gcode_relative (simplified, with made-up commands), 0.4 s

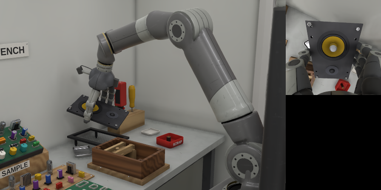R 744 -42 961, 35 -4 -94, 43 -88 20, 133, tips 0 -80 177, 30 76 179, 0 76 179, -30 76 179. Base. Camera -342 869 1341, 66 -72 -23, -74 -68 1

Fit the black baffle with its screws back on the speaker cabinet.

G91 G1 X-34.8 Y8.1 Z9.5 A-9.1 B-6.4 C20.3 S118.9
